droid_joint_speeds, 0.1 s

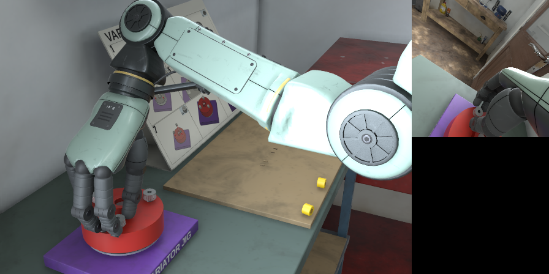R joints 10 27 78 38 -107 -88, 612 24 892, 0 0 -100, 3 100 0, 22, tips 20 36 149, 31 76 150, 8 77 150, -14 49 71. Torso joints 706. Camera 238 451 1278, 44 -79 -43, -88 -48 0

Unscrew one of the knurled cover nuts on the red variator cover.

[0.04, -0.20, 0.34, -0.01, 0.24, 0.54, 0.81, 0.000, 0.000, 0.000, 0.000, 0.000, 0.000, 0.000, 0.000, 0.000, 0.000, -0.003, 0.018, 0.000]
